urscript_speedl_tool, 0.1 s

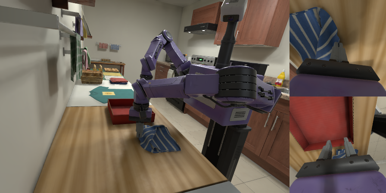R 23 280 803, 0 100 1, 95 0 33, 40. L 15 366 599, 5 100 -1, -100 5 8, 2. Base. Camera 393, 3 30 95, 99 -11 0

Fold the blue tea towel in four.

speedl(in_tool([0.000, 0.000, 0.000, 0.00, 0.00, 0.00]), a=5) # right
rq_move(147) # right
speedl(in_tool([0.007, -0.048, -0.078, 0.22, 0.02, 0.11]), a=5) # left
rq_move(248) # left
set_base([0.000, 0.000, 0.00])
